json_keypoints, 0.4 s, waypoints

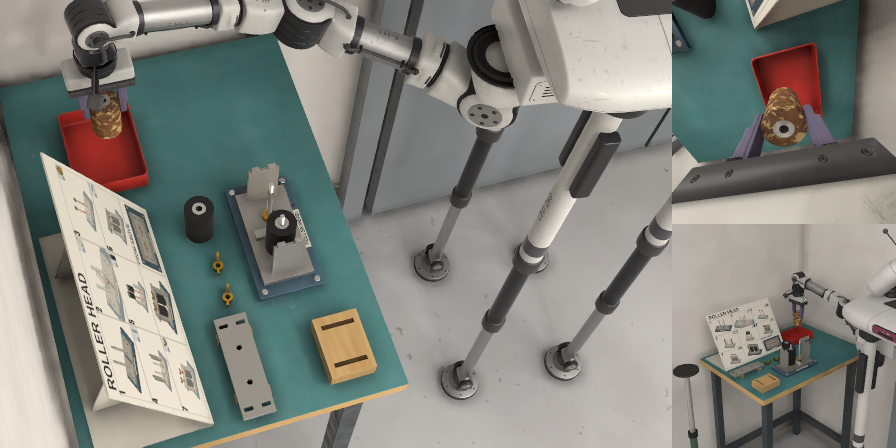R 911 -70 160, -1 0 -100, 99 15 -1, 52. Camera 848 1025 1701, -17 -46 -87, -98 18 9
{"arm": {"points": [911.2, -70.2, 279.8, 875.1, -75.7, 160.0, 946.0, -65.2, 159.6]}}

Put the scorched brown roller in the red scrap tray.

{"arm": {"points": [916.0, -72.5, 242.1, 884.9, -77.4, 122.3, 945.9, -68.4, 122.0]}}
